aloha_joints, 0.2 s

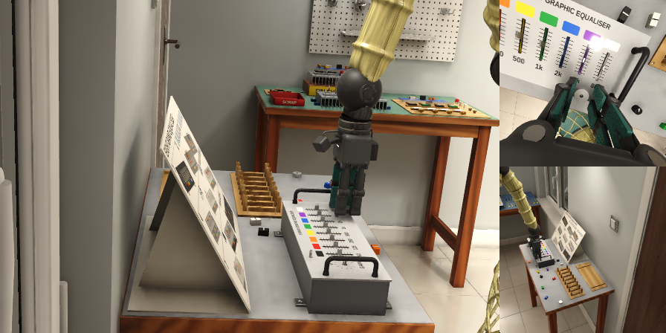R joints 145 11 -23 129 18 -16 9, 520 -438 81, 0 0 -100, -77 -63 0, 31. Torso joints 603. Camera 1751 52 517, -83 -48 -28, -52 85 7
[2.536, 0.186, -0.407, 2.245, 0.307, -0.280, 0.150, 0.27, 0.603]

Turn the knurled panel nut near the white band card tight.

[2.559, 0.236, -0.380, 2.245, 0.086, -0.269, -0.101, 0.27, 0.603]
